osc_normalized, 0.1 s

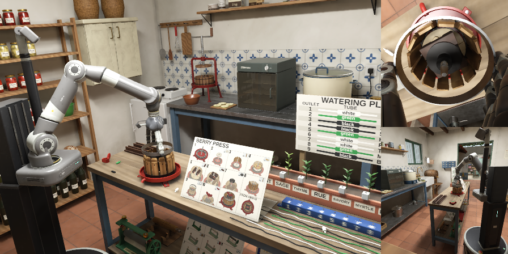R 550 278 181, 0 0 -100, -53 85 0, 152, tips 0 -97 173, 30 91 177, 0 96 175, -30 91 177. Base. Camera 1148 -1281 799, -24 92 -30, 97 23 -8

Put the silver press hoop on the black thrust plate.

[-0.004, -0.002, -0.038, 0.008, -0.012, 0.000, -1.00, 0.000, 0.000, 0.000, 0.000, 0.000, 0.000, 0.000, 0.000, 0.000, 0.000, 0.000, 0.000, 0.000, 0.000, 0.000]
